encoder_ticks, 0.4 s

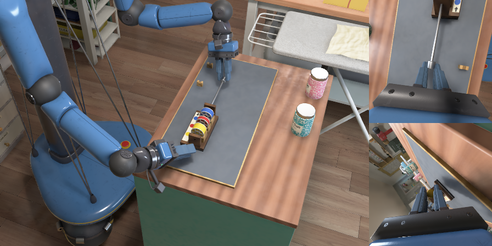R joints 8 6 75 71 -69 -158, 553 -86 57, 43 83 -36, -52 -10 -85, 20. L joints 19 2 103 24 -94 83, 490 261 65, 28 -32 -90, -96 -17 -24, 18. Torso joints 629. Base. Camera 974 -796 1069, -36 58 -73, 85 52 0
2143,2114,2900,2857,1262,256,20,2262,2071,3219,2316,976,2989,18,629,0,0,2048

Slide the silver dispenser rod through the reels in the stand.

2121,2105,2912,2857,1282,266,0,2160,2063,3227,2295,1014,3080,0,629,0,0,2048
